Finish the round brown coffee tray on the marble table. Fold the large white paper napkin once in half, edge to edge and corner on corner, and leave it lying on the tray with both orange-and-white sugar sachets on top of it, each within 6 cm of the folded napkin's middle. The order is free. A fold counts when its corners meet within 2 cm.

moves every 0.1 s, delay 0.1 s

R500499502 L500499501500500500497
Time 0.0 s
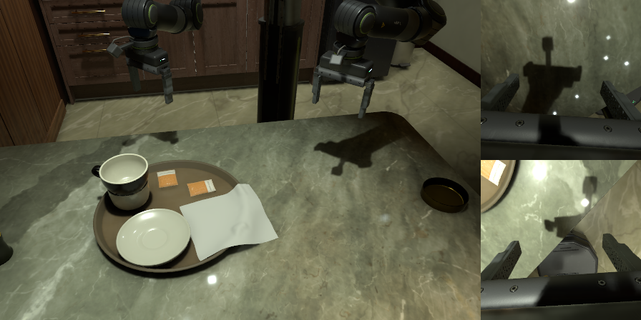C538 R440628476500600500418500558110e458595544 L559623450500600500418500558110e615583494

R498499502 L498500495498497501500
R494499502499501501500 L494501485496493501490
R488499503499502502500 L489502474494489502500
R481499504500502503500 L485503464492485504491
R475498506501503503500 L481504456490481504500
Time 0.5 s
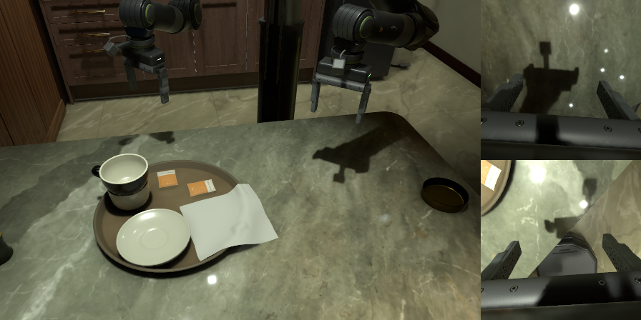C538 R435628477497600500420498560110e455595545 L554624439497600492410501544091e608588491

R471498507501503504500 L478505449489478504490
R467497508500504505500 L473506447489476504500
R463495510500505505500 L470505449489476504489
R460494512501505505500 L465504452489477503500
R459493513501505506500 L460503456490478502491
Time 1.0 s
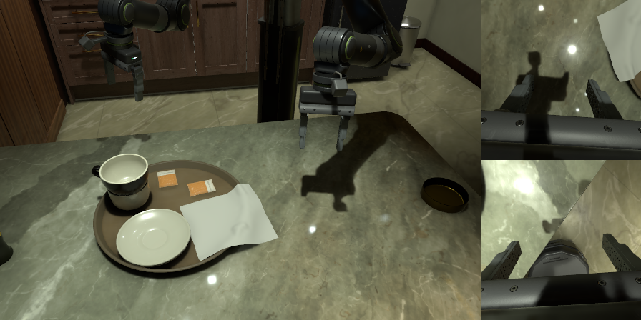C538 R416626481489599502426490566110e444595546 L539628410498596472400498501070e582597483

R459493513501505506500 L455501462491480500500
R459491514501505506500 L451498469491482499497
R460490514500505506500 L447495477491485498500
R462489515500505506500 L445491483492488497500
R465489515501505505500 L444487489491491497500
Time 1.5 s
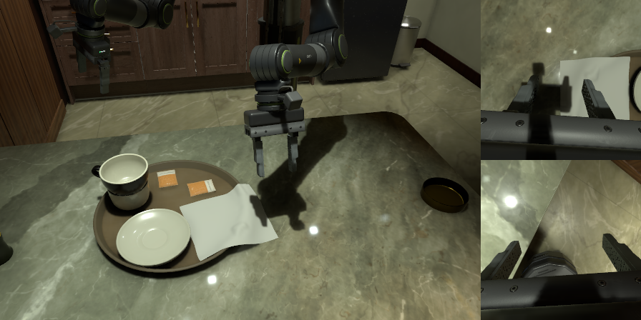C538 R393622488478597505434481573110e432593550 L511628394511591459405498470058e546593476

R469490514501505505500 L445484494491494496500
R474491513500504504500 L452484499492497496500
R478491511500503504500 L460484501493498496500
R484493509500502503500 L471488502494499497500
R490495506500502502500 L480491502496500498500
